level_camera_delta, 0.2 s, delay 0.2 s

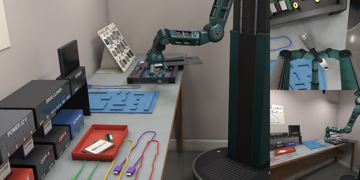R 75 542 1805, -2 100 0, 63 1 -77, 15, tips 0 -15 134, 16 9 136, -12 7 135. Base. Camera 602, -2 31 95, 100 6 0

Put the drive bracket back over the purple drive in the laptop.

R521500572501516502486t500501499i494497497m503498498 B500500500
